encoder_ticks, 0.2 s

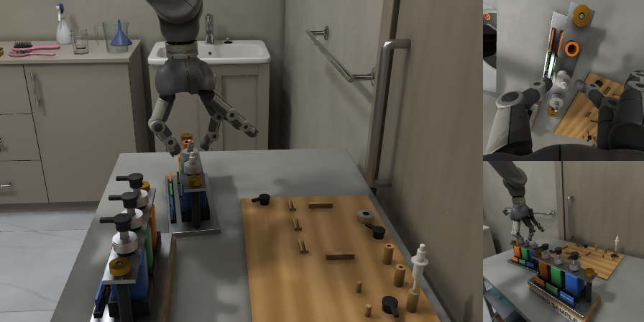R joints -67 30 -29 110 7 50 -20, 439 353 146, 3 2 -100, 82 56 4, 41, tips 0 -34 176, 30 120 161, 0 31 178, -30 125 157. Torso joints 833. Camera 748 -539 537, -20 89 -42, 98 22 0
1289,2390,1723,3301,2127,2613,1815,41,0,-34,176,30,120,161,0,31,178,-30,125,157,833

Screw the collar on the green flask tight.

1290,2389,1724,3300,2125,2615,1811,41,0,-34,176,30,125,157,0,32,178,-30,125,157,833
